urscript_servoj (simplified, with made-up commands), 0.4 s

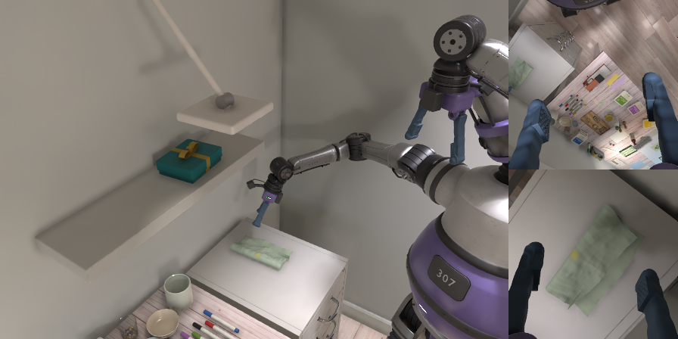R joints -33 69 29 98 -109 61 35, 415 -609 883, 44 -3 -90, -55 -80 -24, 100. L joints 155 -2 -100 56 -27 115 -112, 307 -30 1434, 0 0 -100, 0 100 0, 100. Torso joints 257. Camera 931 444 1816, -37 -77 -52, -90 44 -2
right: servoj([-0.5770, 1.2089, 0.5077, 1.7126, -1.8968, 1.0671, 0.6151])
right: rq_move(0)
left: servoj([2.7096, -0.0359, -1.7368, 0.9793, -0.4662, 2.0056, -1.9615])
left: rq_move(0)
set_torso([0.257])

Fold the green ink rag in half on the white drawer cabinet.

right: servoj([-0.5813, 1.2352, 0.4343, 1.7806, -1.9428, 1.1265, 0.8055])
right: rq_move(74)
